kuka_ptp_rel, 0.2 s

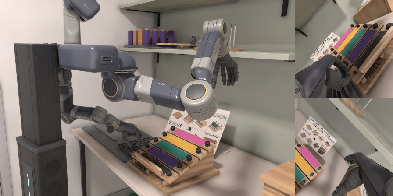R joints 82 91 -45 93 86 -98 10, 429 -427 453, 0 0 -100, 100 0 0, 96, tips 15 -12 123, 21 106 124, 4 106 125, -13 107 122, -28 104 102. L joints 41 35 -124 120 -22 -75 61, 331 -41 114, 32 -6 -95, -79 53 -30, 16, tips 15 -30 124, 23 -61 125, 6 -62 125, -10 -41 57, -22 -42 51. Torso joints 620. Base. Camera -504 -848 604, 74 64 -21, 66 -75 2

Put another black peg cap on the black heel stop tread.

R: PTP_REL {A1 -0.06, A2 0.05, A3 -0.02, A4 0.03, A5 -0.01, A6 0.00, A7 0.10}
L: PTP_REL {A1 -2.14, A2 -1.60, A3 -0.02, A4 -2.80, A5 -2.52, A6 1.79, A7 0.55}
L: GRIP(1.3)
L: SET_thumb({thumb_x 0.0, thumb_y -2.7, thumb_z -1.1})
L: SET_index({index_x -0.1, index_y 0.9, index_z -0.3})
L: SET_middle({middle_x 0.0, middle_y 1.0, middle_z -0.1})
L: SET_ring({ring_x 0.4, ring_y -2.4, ring_z -1.6})
